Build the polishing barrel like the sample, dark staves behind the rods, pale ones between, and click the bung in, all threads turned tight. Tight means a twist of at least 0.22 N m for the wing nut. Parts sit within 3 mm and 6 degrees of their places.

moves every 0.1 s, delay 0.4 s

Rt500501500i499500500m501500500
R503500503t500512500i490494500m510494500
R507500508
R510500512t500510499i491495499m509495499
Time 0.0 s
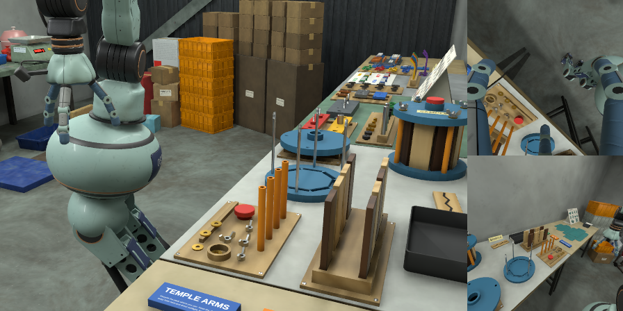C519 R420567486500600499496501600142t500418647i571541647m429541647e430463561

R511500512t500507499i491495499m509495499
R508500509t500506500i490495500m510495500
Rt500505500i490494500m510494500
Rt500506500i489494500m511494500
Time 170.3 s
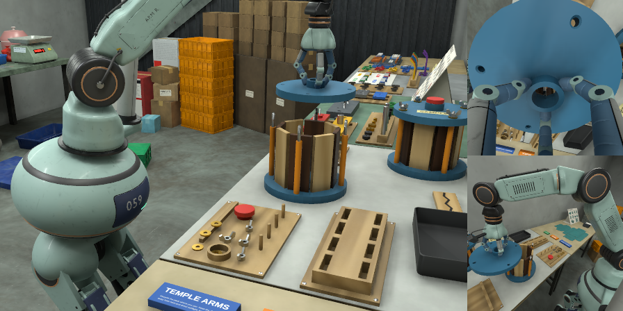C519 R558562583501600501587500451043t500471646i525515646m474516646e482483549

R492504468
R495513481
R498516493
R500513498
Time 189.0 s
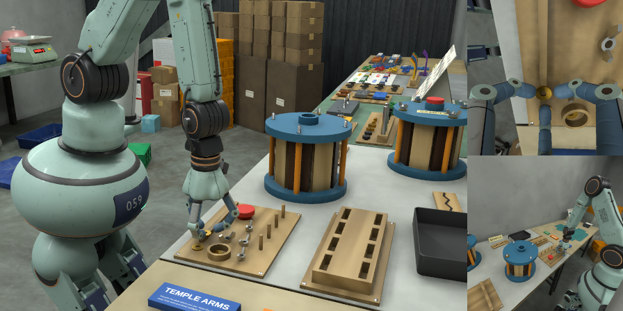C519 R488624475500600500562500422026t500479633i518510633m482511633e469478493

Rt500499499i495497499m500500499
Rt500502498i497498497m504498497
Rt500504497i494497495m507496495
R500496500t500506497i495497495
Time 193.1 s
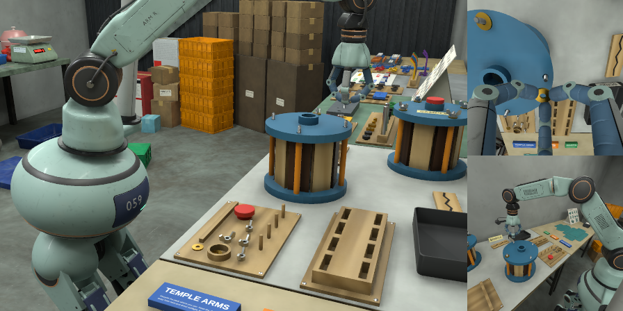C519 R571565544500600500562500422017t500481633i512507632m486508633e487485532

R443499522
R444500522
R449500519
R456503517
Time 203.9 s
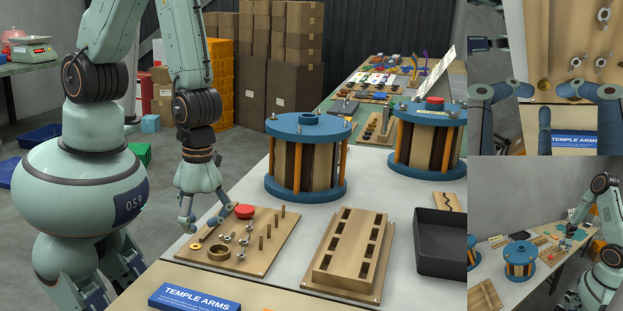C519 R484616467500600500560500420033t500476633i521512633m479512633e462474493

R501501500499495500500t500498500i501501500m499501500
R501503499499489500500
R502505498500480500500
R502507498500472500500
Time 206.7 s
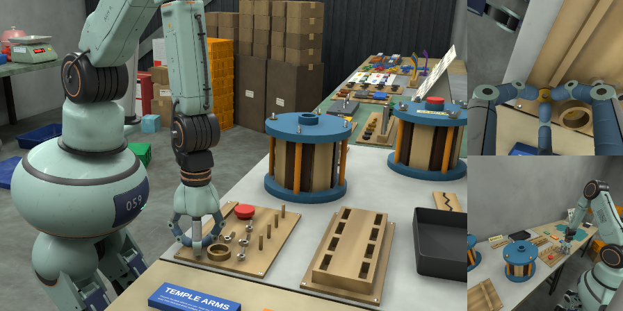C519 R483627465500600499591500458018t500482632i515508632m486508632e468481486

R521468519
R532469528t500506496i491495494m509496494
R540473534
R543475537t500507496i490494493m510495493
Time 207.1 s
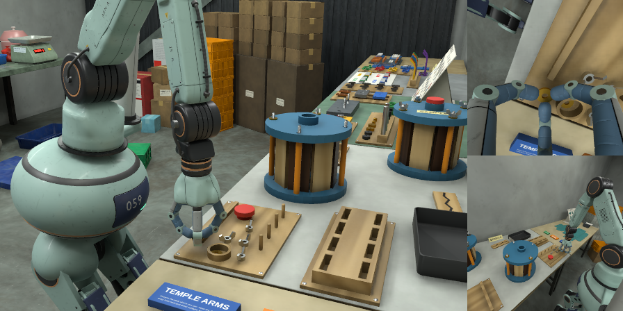C519 R485619466500600499591500458018t500482632i515508632m486508632e463475493

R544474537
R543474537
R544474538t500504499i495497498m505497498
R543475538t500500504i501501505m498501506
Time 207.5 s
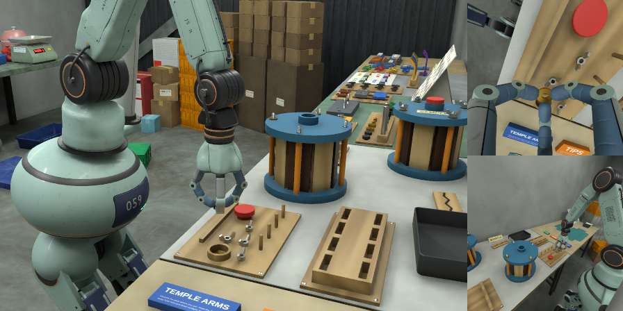C519 R499606479500600499591500458018t500482632i514509632m486508632e461469506

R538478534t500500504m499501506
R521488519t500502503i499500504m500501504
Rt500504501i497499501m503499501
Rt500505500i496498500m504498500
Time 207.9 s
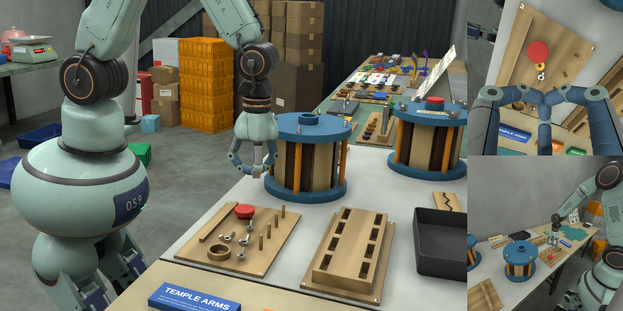C519 R516596493500600499591500458001t500489628i507503627m494503627e462468512

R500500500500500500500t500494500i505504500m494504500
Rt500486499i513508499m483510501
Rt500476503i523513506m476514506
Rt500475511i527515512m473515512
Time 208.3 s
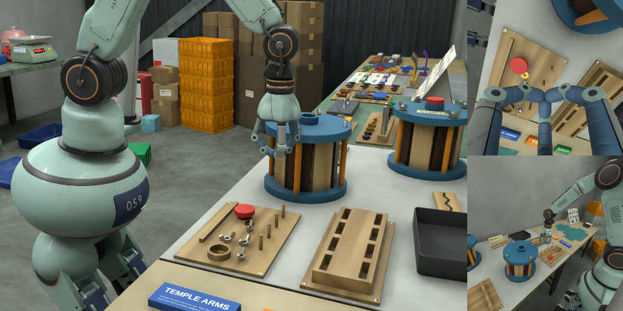C519 R526590502500600500591500458000t500491633i507504633m493504633e464468516

Rt500468513i536521512m466520511
Rt500462509i533519507m468518507
Rt500458503i533519502m468519502
Rt500473501i521512500
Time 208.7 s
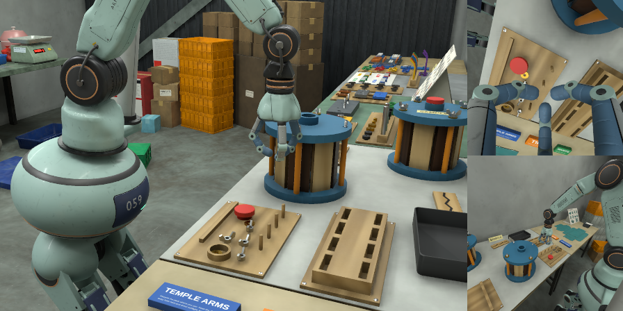C519 R526590502500600500591500458038t500473635i523513637m476514637e464468516

hold
Rt500496500m496502500
R499500500500501500500t500498499i501501500
R497501500500504501500
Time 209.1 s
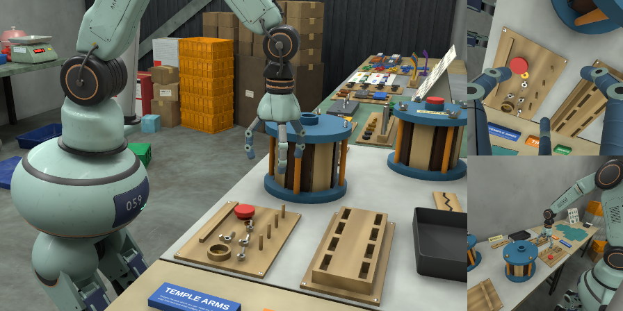C519 R526590502500600500591500458132t500426648i564537647m436537648e464468516

R493503500501508501500
R488507500502514503500m501500500
R482510501502522504500
R475513501502530506500
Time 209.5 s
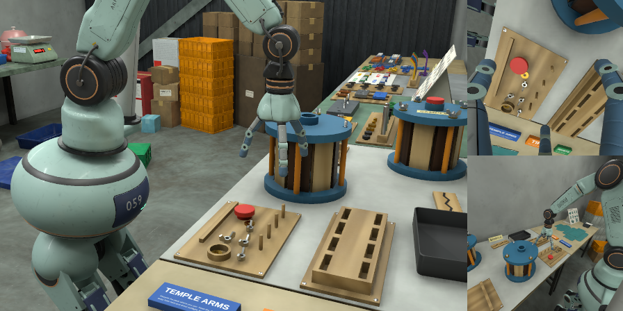C519 R526590502500600500590500457142t500418647i571541646m428541647e464468516

R469515501502536508500
R466517501501540509500
R465518501500541510500
R467517501499539511500
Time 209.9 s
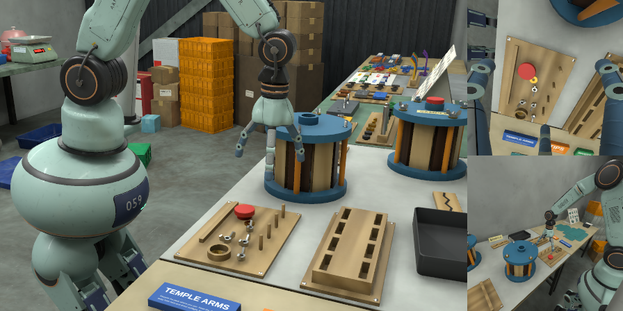C519 R519593503495600503576505435142t500418646i571541646m429541647e464468515

R472516501499533510500
R478517501499525508500
R486517500499517506500
R492516500499509503500
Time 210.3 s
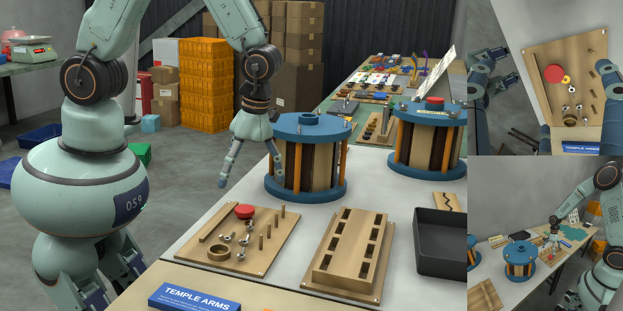C519 R506600503487599509532513406142t500418646i571541646m429541647e464469513

R497513500499503501500
R499507500
hold
R501500500
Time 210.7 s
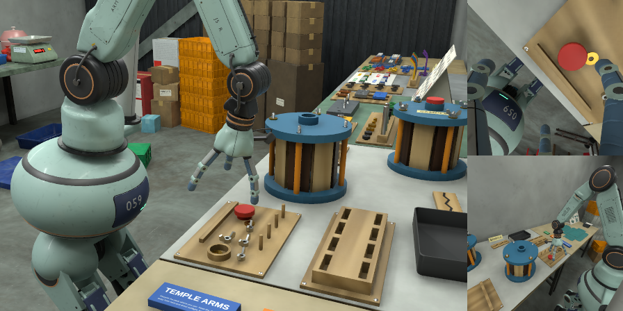C519 R496608504479597515490513401142t500418646i571541646m429541647e469473509

hold
hold
R500501500
R500505500
R500509500
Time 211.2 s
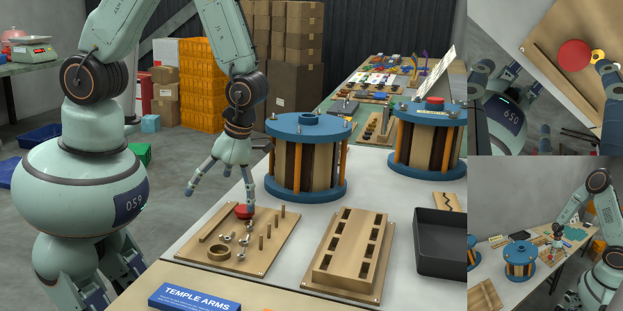C519 R496611504479597515489513401142t500418646i571541646m429541647e470474508

R500512499
R500514499
R500512499
R501509500
R504504501
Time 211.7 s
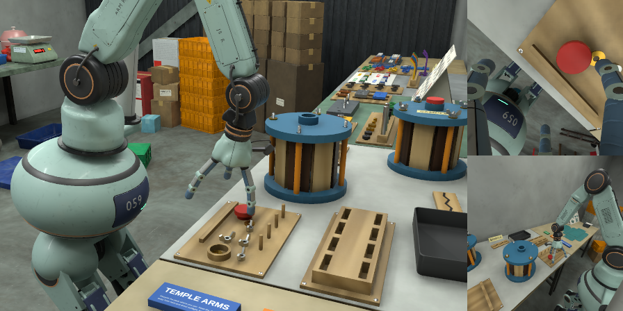C519 R496613504479597515489513401142t500418646i571541646m429541647e473476507

R506503501
R509502502i501499500
R511502503
R512502503
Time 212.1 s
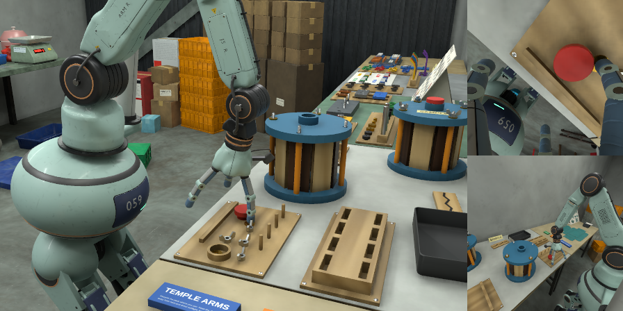C519 R496618503480597514489512401142t500418646i570541647m429541647e476478507

R513501502
R513500502
R512501503
R511501502i500499500
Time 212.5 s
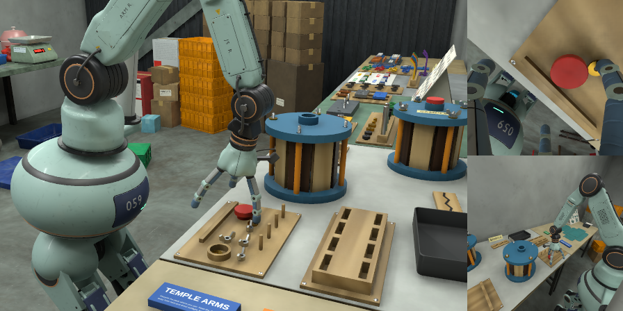C519 R499618504480597514489512401142t500418646i572542646m429541647e477479507

R508501502
R505501501
Ri501499500
hold
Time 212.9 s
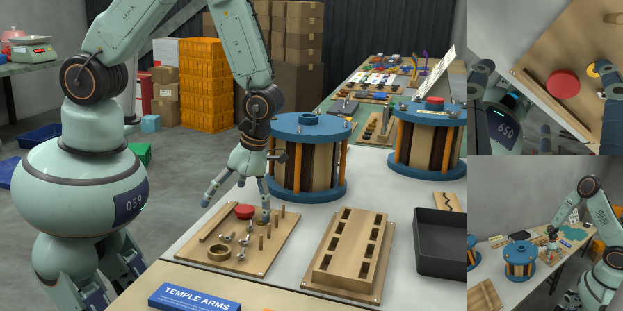C519 R505618505480597514489512401142t500418646i571541647m429541647e479481508

hold
hold
hold
Ri499499501
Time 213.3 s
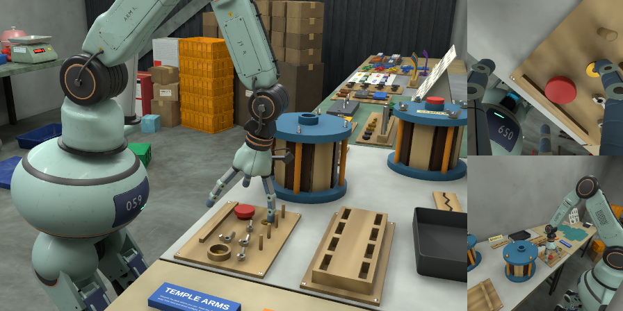C519 R507618505480597514489512401142t500418646i571541646m429541647e480481508

hold
hold
hold
R500501500
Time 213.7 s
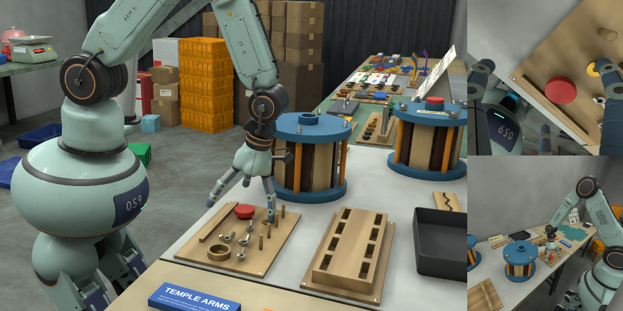C519 R507618505480597514489512401142t500418646i572541646m429541647e480481508

R502501500i499500500
R503501501
R504501501
hold
R502501500
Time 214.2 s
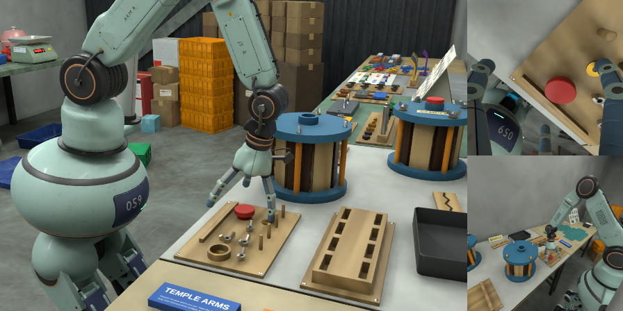C519 R508618505480597514489512401142t500418646i571541647m429541647e480481508

R502501500
Ri501500500
hold
hold
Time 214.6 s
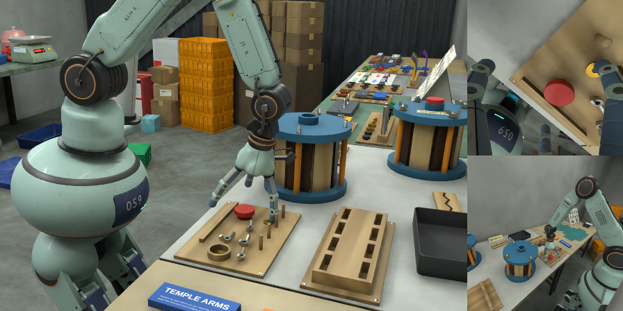C519 R509618506480597514489512401142t500418646i570541647m429541647e480482508

Ri500499500
R499497501
R499489501
R499480499
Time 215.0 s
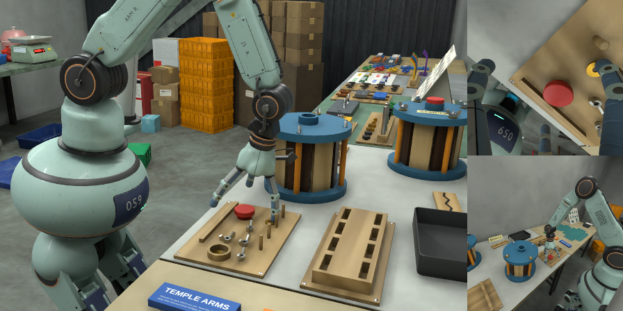C519 R509618505480597514489512401142t500418646i571541646m429541647e481482508

R497473495
R490477487500500499500
R480489475499500498500i500501500
R472499465497500497500
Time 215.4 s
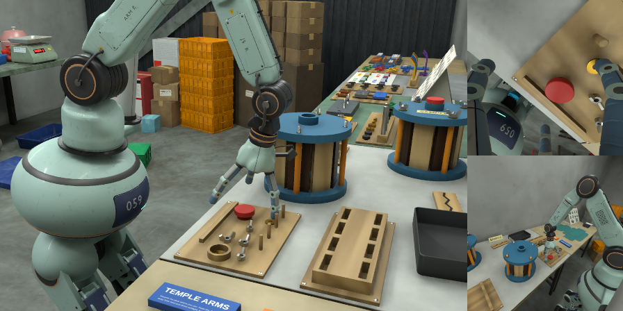C519 R509613506479597515489513401142t500418646i571540646m429541647e478479509

R467502458497500496500
R464503454497500495500
R463504452496500495500
R466506456496500496500
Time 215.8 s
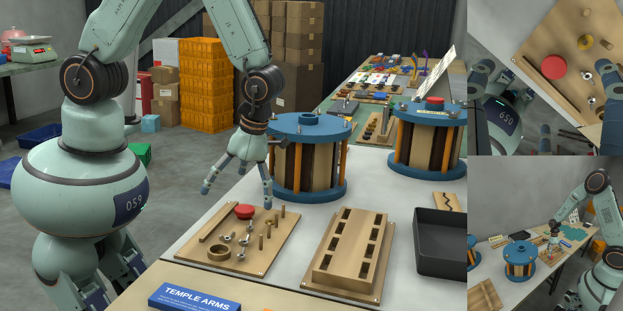C519 R503608498482597514489512401142t500418646i571541646m429541647e471474508

R471508463496500497500
R480512475497499498500
R490515486
R496513495499500500500
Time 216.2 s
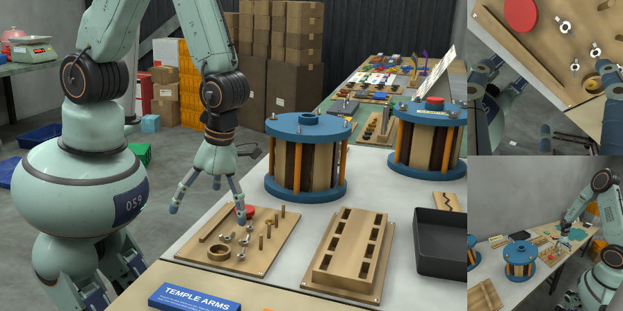C519 R486609476490599509490508401142t500418646i571541646m429541647e461472499

R499506499
hold
hold
R501503501
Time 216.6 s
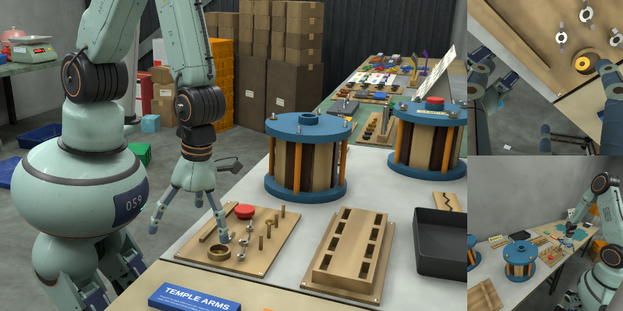C519 R481615468492599506490506401142t500418646i571541646m429541647e462474493

R501506501
R501508501499500499500
R501508500
R500507500499500499500
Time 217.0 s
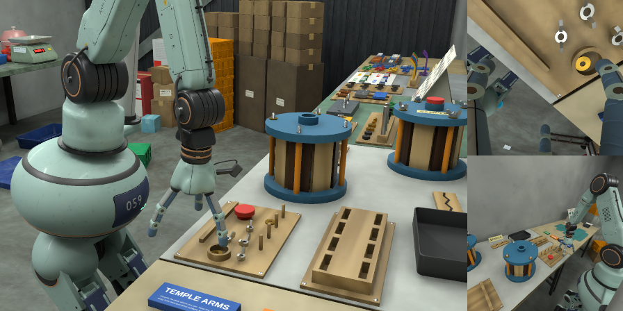C519 R481616469492599506490505401142t500418646i571541646m429541647e462474493

R501507500499500499500
R501507500499500499500
R501506499
R501505499500500499500
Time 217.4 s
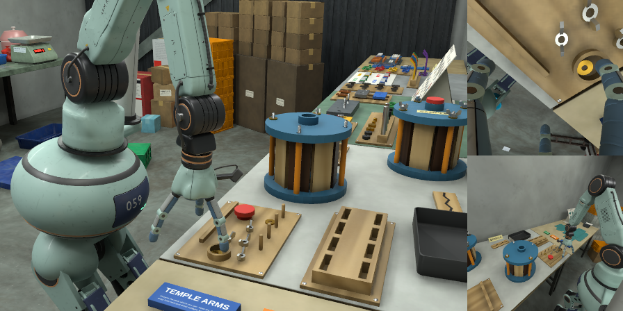C519 R481619469493600505490504401142t500418646i571541646m429541647e464476491

R501505499i502500499
R501504500
Ri503500499
R500502500i504500499
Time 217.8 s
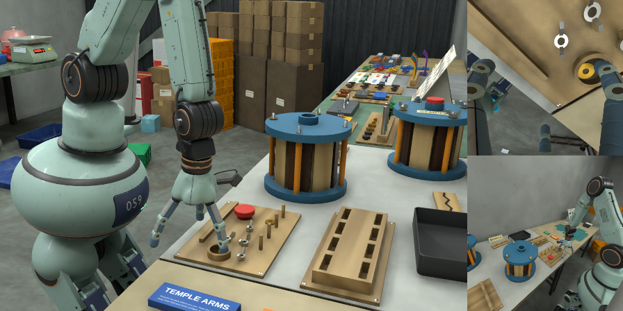C519 R481622469494600504490503401142t500418646i569541647m429541647e466478490

R499501500
R499501501i504500499
R499500502501500502500i504500499
R499497501502500503500
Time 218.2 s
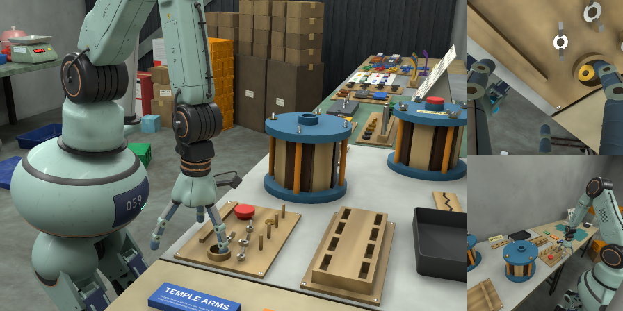C519 R481622468495600504490503401142t500418646i569541647m429541647e466478489

R500494500503499504500
R501493499503499505500i502498499
R501492500504500505500i501499499
R501492500504500505500
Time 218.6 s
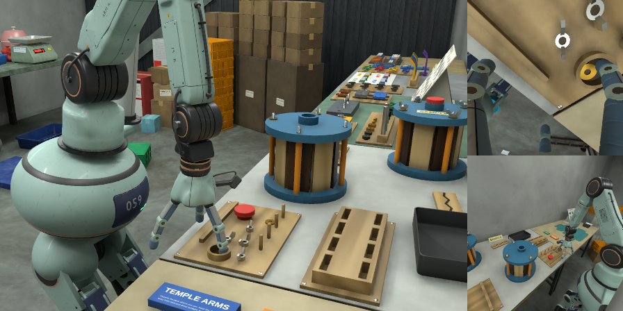C519 R481622469494600504490504401142t500418646i572542646m429541647e466478490

R500492499503500505500
R500493499503500505500i499500501
R499493500503500504500
R499494500503500503500i498500501
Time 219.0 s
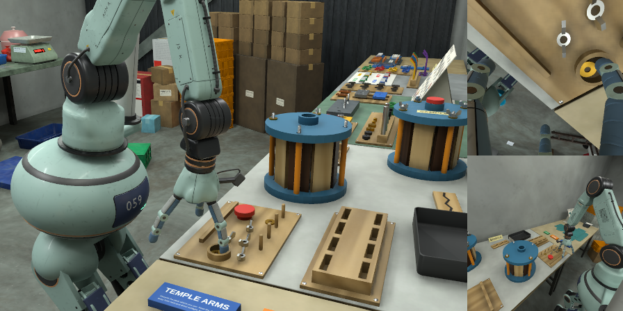C519 R481618469486599510490509401142t500418646i573540646m429541647e466478490

R498496501
R498497501
R498497501500500501500
R498497501
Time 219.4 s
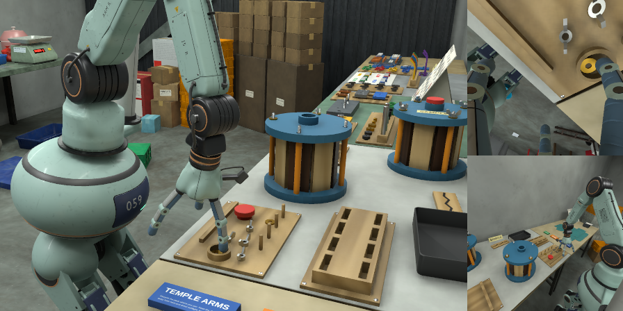C519 R480616469481597514489512401142t500418646i572540646m429541647e466478490

R498498501
hold
hold
hold
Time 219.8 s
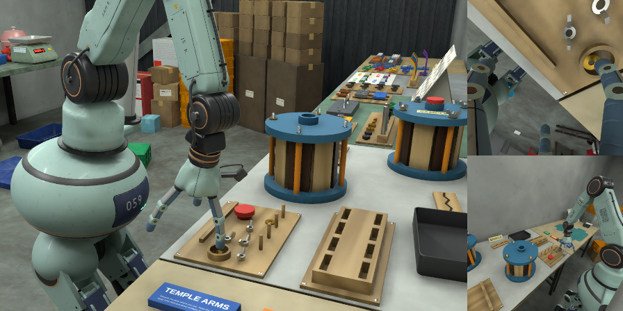C519 R479614469479597515489513401142t500418646i571540647m429541647e465477491

R501502500498500497500
R502505500496500495500
R502507499495500493500
R503509498495500492500
R502510499495500493500
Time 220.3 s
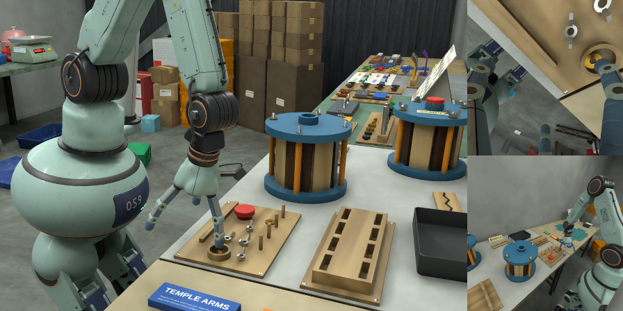C519 R479614470479597515489512401142t500418646i571540647m429541647e465477491

R501510500496500494500
R502509500
R501507499499500498500
R502506499
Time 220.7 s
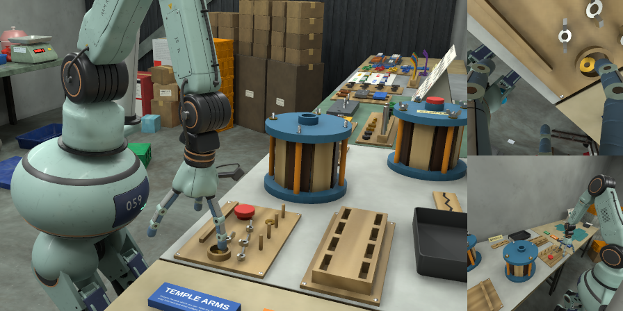C519 R481617469490599507490506401142t500418646i571540647m429541647e464476491

R501506499i501501499
R501505499
R501503500i503501499
R500502501
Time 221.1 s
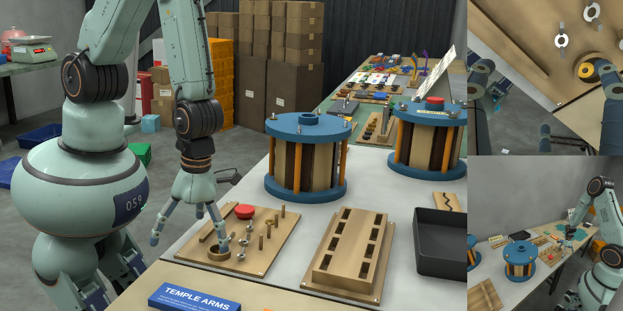C519 R481621469494600504490504401142t500418646i570540647m429541647e465477490

R499502501i504501499
R498501501
R497501502
hold
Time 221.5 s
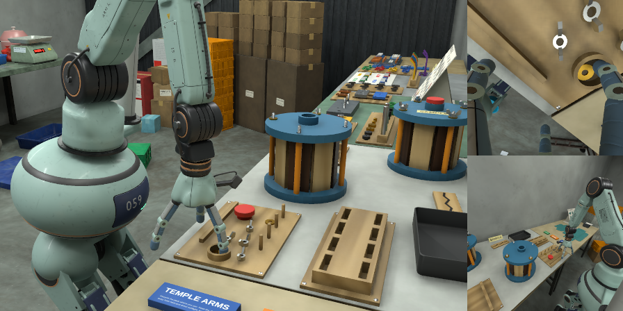C519 R481622468495600504490503401142t500418646i569541647m429541647e466478489

hold
hold
R499501501
R498500501i499498500
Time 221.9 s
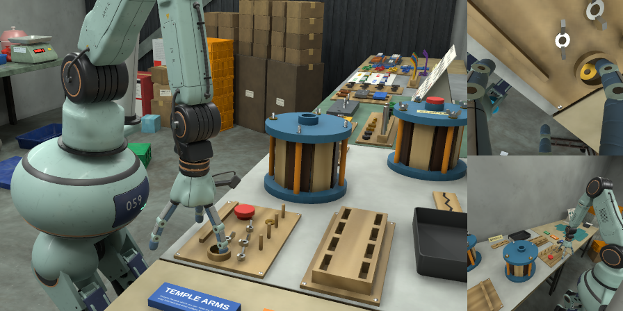C519 R480623469495600504490503401142t500418646i573542646m429541647e466478489

R498498501501500502500i498498501
R499497501
R500496500502500503500i496497502
R500494500502500503500
R500494499502500503500i496498502
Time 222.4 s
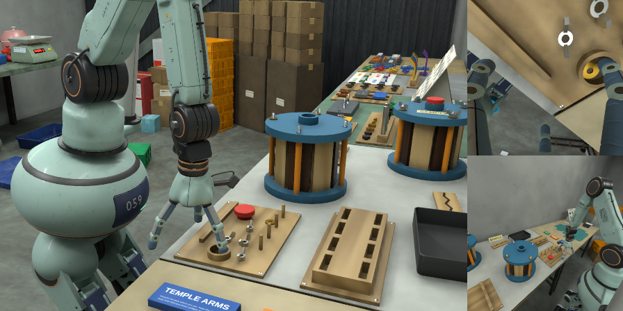C519 R480622469495600504490503401142t500418646i574542645m429541647e465478489

R500495499502500503500
R500497500i500501500
hold
hold
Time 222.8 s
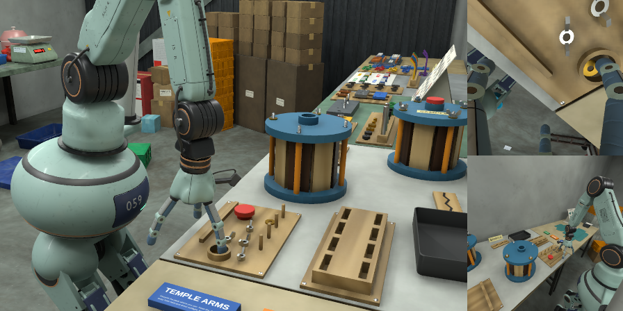C519 R480620469490599507490506401142t500418646i571540647m429541647e465477490

hold
R500495499504500505500
R500490499508500511500
R500489499509500513500
R501492499508500512500
